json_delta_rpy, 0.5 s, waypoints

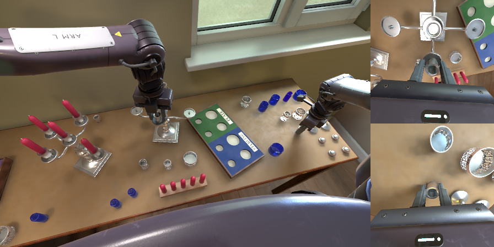R 412 -644 806, 0 0 -100, 49 -87 0, 25. L 493 -10 1008, 0 0 -100, -35 -94 0, 34. Base. Camera 125 -20 1498, 54 -13 -83, -23 -97 0

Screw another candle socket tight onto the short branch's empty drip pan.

{"right": {"position": {"x": -0.1, "y": -0.2, "z": -0.1}, "rotation": {"roll": -0.2, "pitch": -0.1, "yaw": 0.0}, "grip": 0.00}, "left": {"position": {"x": -0.4, "y": 0.2, "z": 0.4}, "rotation": {"roll": 0.1, "pitch": 0.0, "yaw": 60.6}}, "base": {"forward": 0.0, "left": -0.3, "turn_left": 0.0}}
